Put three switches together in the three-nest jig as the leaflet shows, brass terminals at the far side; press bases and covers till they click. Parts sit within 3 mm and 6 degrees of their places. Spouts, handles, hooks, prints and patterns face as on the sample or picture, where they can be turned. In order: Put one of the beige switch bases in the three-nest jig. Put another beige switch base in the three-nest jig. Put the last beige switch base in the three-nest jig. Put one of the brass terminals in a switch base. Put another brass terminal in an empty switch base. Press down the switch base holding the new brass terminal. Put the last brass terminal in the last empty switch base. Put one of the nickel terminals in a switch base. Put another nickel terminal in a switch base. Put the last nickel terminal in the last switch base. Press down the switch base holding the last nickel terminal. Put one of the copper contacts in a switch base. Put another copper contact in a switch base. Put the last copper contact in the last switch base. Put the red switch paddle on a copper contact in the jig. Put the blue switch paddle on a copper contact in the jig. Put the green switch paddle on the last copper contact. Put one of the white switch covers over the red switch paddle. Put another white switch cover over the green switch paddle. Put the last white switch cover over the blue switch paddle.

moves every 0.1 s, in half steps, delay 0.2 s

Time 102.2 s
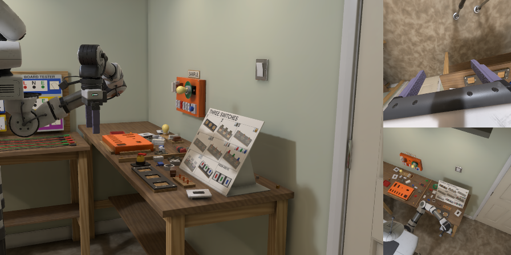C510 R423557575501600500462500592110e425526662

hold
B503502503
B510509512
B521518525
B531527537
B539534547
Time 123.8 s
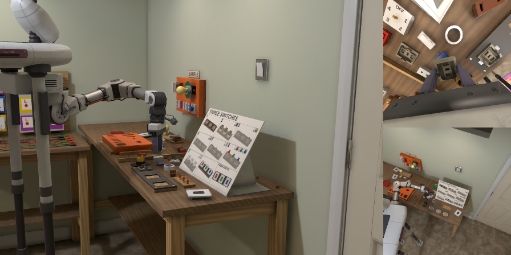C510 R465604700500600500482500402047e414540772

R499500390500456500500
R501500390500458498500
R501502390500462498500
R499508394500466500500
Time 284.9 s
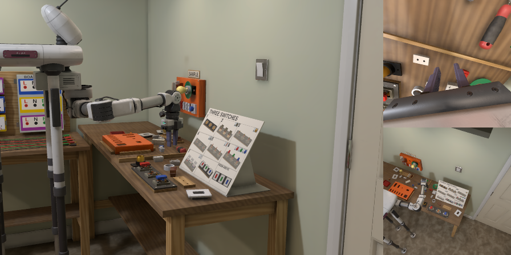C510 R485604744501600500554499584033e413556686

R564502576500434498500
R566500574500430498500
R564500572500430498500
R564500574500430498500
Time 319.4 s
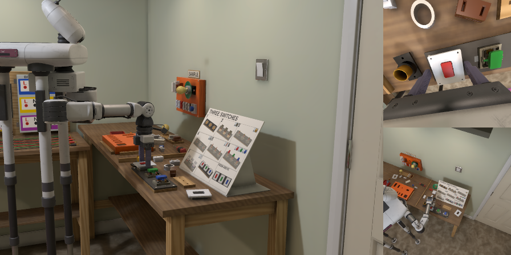C510 R454608679501600499539499408081e380548628

R503486608500496500500e592484513
R500496612
R500498614502496502500
R498500614502496502500
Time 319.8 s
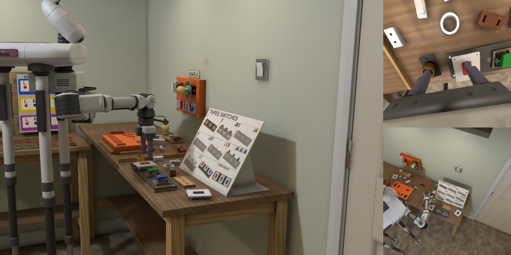C510 R455604697501600499541499409081e398543630

R494500614500496500500
R490500614500496500500
R490500614502496500500
R490500614502496500500
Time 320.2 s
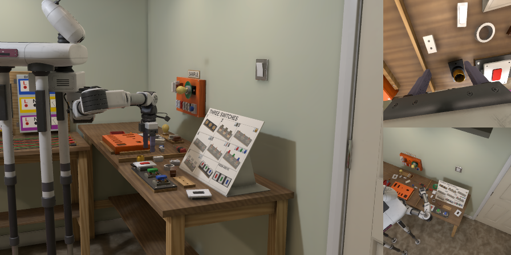C510 R455604720501600499543499410081e421538640

R488500614502494500500
R486500614500494500500
R487502612500496500500e589492603
R486502614502496500500e579496609
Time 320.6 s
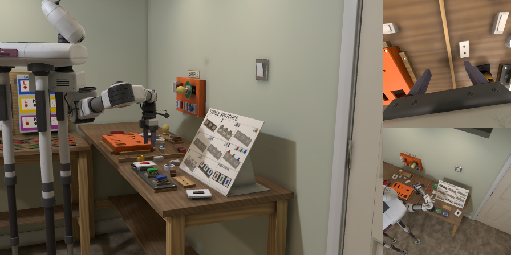C510 R453604744500600500546500411081e443534658

R484500614502494500500e569496612
R485500612e558494616
R485500612500496500500e548494618
R485500612500496500500e540500619
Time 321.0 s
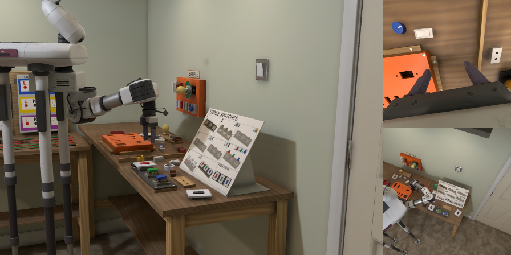C510 R450604767500600500550500413081e458533681

R482500614502494500500
R483500612502494500500
R483502612
R483502612500496498500
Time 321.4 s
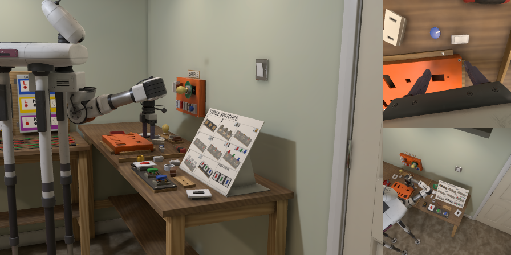C510 R447604790500600500552500415081e465534706

R483502612500494498500
R483500612502494500500
R484500614502496500500
R484500614502496500500
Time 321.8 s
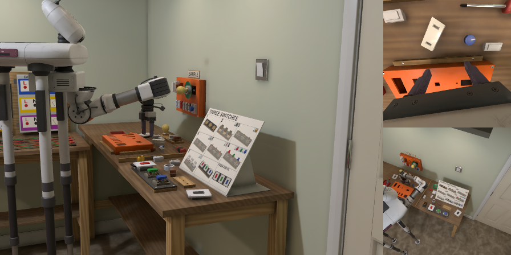C510 R444604816500600500555500417081e465535729

R485502612500496500500
R485502612500496500500
R485502612502496498500
R482500614502496498500
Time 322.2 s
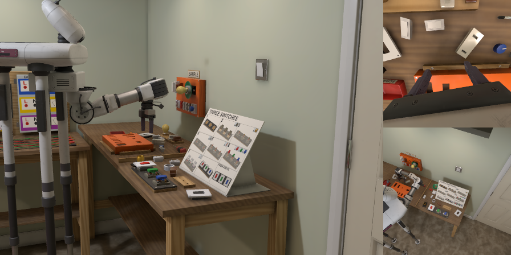C510 R441604840500600500558500418081e460538752

R485500612
R485502610502496500500
R487502606
R489502588
